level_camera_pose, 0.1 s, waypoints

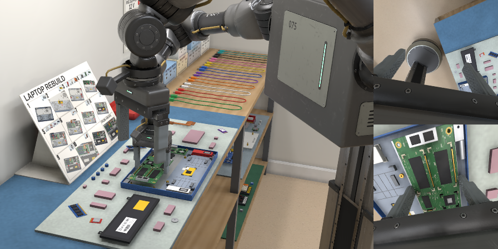R -77 720 1442, 0 100 -1, -96 0 30, 83. L -68 395 881, 0 100 0, -62 0 79, 110. Base. Camera 766, 2 37 93, 100 -4 0
R481680610500600499404500530083 L483599470500600500438500579110 B500500500

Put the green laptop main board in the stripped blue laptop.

R481681610500600499405500530074 L483599470500600500439500579110
